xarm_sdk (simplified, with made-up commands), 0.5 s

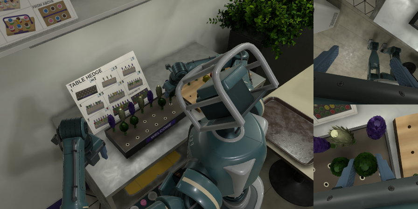R 433 -323 982, 32 -11 -94, -30 -95 1, 42. L 361 298 1183, 1 0 -100, 0 -100 0, 110. Base. Camera -81 519 1897, 41 -57 -71, -84 -53 -6
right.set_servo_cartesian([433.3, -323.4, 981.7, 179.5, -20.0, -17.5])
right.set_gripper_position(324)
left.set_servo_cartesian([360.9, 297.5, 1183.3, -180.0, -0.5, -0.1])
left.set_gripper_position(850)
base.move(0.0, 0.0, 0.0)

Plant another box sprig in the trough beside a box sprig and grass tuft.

right.set_servo_cartesian([435.1, -324.6, 969.3, 179.5, -19.9, -17.5])
right.set_gripper_position(211)
left.set_servo_cartesian([360.8, 297.2, 1183.1, -180.0, -0.5, -0.1])
base.move(0.0, -0.1, 0.0)
